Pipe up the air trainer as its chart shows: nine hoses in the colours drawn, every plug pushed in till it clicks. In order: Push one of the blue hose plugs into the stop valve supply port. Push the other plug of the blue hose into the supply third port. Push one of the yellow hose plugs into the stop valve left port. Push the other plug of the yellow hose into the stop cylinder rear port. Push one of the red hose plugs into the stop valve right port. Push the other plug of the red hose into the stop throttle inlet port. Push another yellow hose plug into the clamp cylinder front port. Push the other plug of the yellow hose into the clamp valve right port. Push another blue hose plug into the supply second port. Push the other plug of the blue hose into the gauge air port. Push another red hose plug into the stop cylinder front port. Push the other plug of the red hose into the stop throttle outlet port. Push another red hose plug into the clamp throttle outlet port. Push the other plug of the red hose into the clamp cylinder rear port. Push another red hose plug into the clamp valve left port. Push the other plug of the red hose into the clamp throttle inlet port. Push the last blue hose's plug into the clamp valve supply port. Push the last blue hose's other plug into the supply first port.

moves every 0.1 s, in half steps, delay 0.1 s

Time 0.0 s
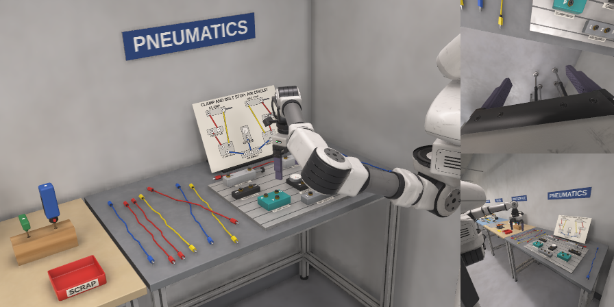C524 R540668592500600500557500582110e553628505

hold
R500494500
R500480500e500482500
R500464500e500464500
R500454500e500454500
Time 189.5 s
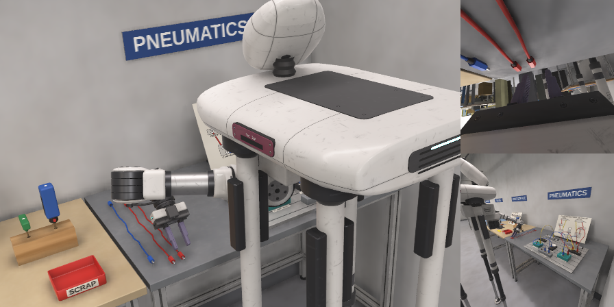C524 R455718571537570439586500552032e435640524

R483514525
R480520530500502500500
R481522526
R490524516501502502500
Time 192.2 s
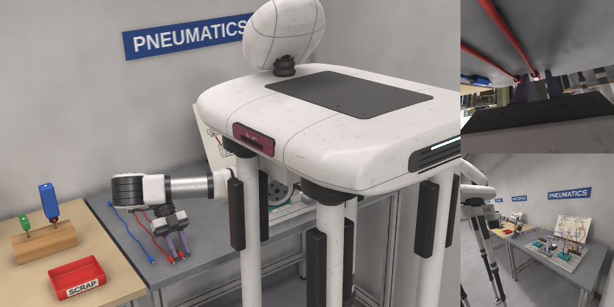C524 R454726571536571439586500550019e434645525

hold
hold
R499498498
R499492498
R500482500
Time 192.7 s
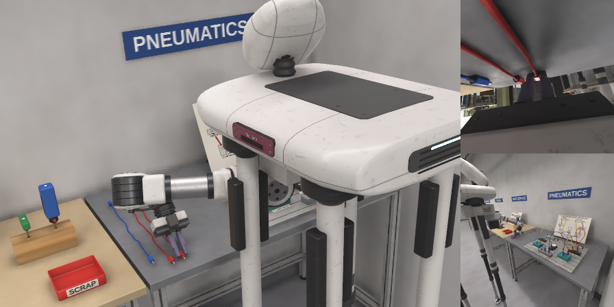C524 R454726570536571439586500550015e434645525

R502474501
R502476501
R500488500
hold
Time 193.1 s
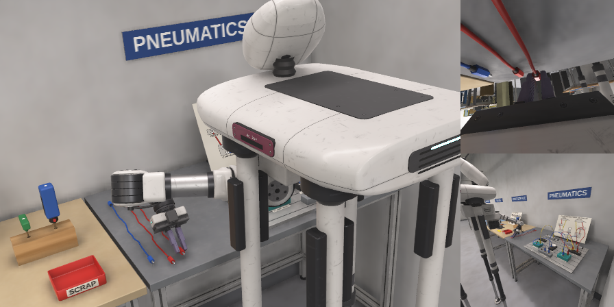C524 R454721570535571439586500550015e434642524

hold
hold
R500492500
R501484502
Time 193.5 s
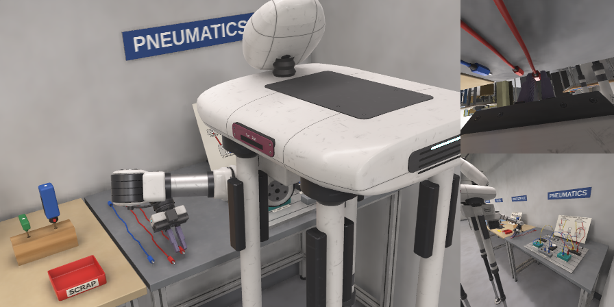C524 R454721570535571439586500550015e434642524

R507472512505502503500
R514464524511502505500
R524454542518504509500
R534448559526506513500
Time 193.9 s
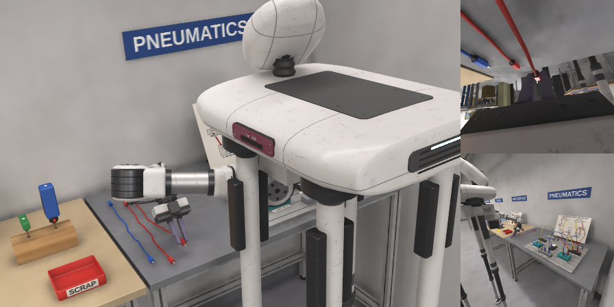C524 R456713575531577444587500549015e435637524

R548448577533508517500e506456516
R556452592540510519500
R560462601544510520500
R563474606546510521500
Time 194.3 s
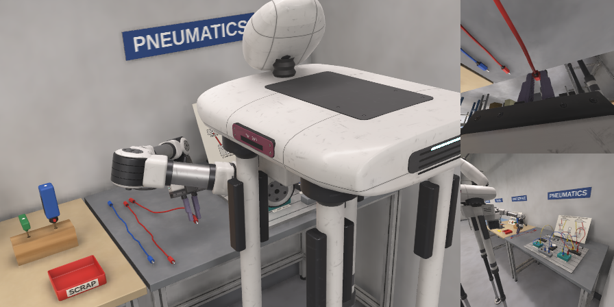C524 R466704591518591462590500543015e436630527

R566484611547512519500
R566492611549512517500
R565496612549512517500
R567498613549512517500
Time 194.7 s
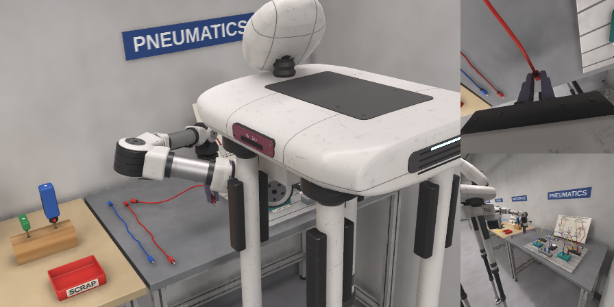C524 R481701617500600498594500534015e436627541

R567502613550512515500
R567502613550512513500
R567502613551512511500
R568502611551512511500
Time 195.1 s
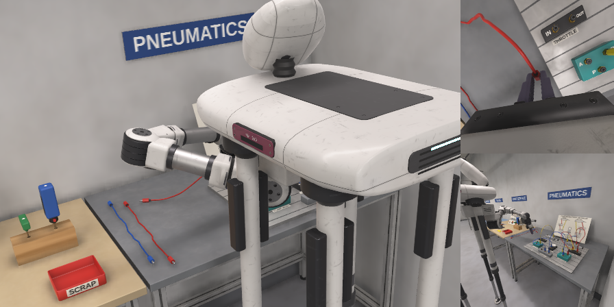C524 R495701641491594534596500526015e438628559

R564504608549512511500
R560506601547510510500
R550514584539508508500
R539520564530506506500
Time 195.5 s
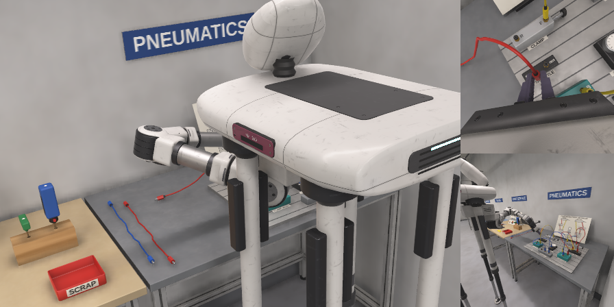C524 R507701660488579560598500520015e441632573

R524524544520504503500
R512524526514504502500
R505522512
R501516502
